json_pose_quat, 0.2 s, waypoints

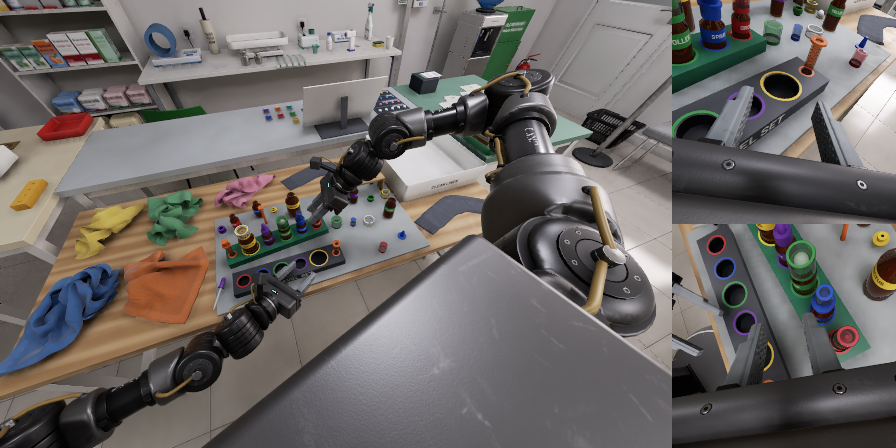R 495 -239 159, 28 58 -77, 88 -48 -4, 35. L 399 -136 76, 37 -87 -31, -92 -39 0, 57. Base. Head -36 51. Camera 113 -45 637, 51 -37 -78, -59 -81 0
{"right": {"position": [0.495, -0.239, 0.159], "rotation": [0.192, -0.811, -0.475, -0.282], "gripper": 0.035}, "left": {"position": [0.399, -0.136, 0.076], "rotation": [0.324, 0.676, -0.447, 0.488], "gripper": 0.057}, "base": [0.000, 0.000, 0.000], "head": [-0.627, 0.890]}

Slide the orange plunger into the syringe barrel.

{"right": {"position": [0.555, -0.208, 0.159], "rotation": [0.133, -0.849, -0.474, -0.192]}, "left": {"position": [0.398, -0.136, 0.076]}, "head": [-0.613, 0.891]}
